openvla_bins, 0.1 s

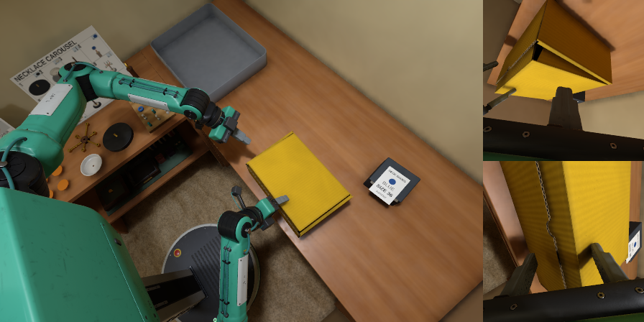R 118 149 786, 65 -11 75, 52 -66 -54, 75. L 16 -69 804, 73 48 49, 40 -88 26, 0. Base. Camera 1724, -16 -35 -92

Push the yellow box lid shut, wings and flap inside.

128 130 133 131 132 127 173 128 128 128 128 128 128 1 128 128 128
